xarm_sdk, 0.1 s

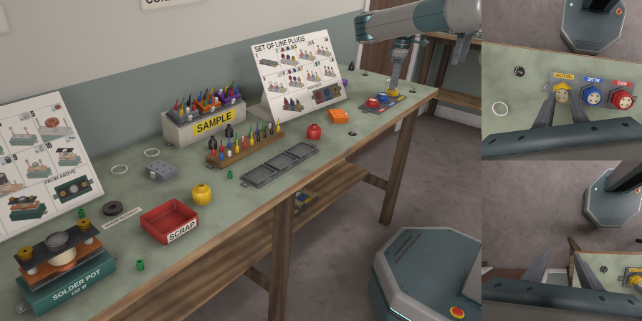R 339 -520 126, 0 0 -100, 12 99 0, 62. L 481 -212 53, 0 0 -100, -27 96 0, 32. Base. Camera -172 1404 651, 60 -62 -52, -72 -70 0
right.set_servo_cartesian([339.2, -520.2, 125.8, 179.8, -0.1, 173.2])
right.set_gripper_position(412)
left.set_servo_cartesian([480.5, -212.2, 53.0, 180.0, 0.3, -164.4])
left.set_gripper_position(211)
base.move(0.0, 0.0, 0.0)

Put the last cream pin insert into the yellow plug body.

right.set_servo_cartesian([339.2, -520.3, 125.7, 179.8, -0.1, 173.2])
left.set_servo_cartesian([480.5, -212.0, 52.5, 180.0, 0.3, -164.4])
left.set_gripper_position(191)
base.move(0.0, 0.2, 0.0)
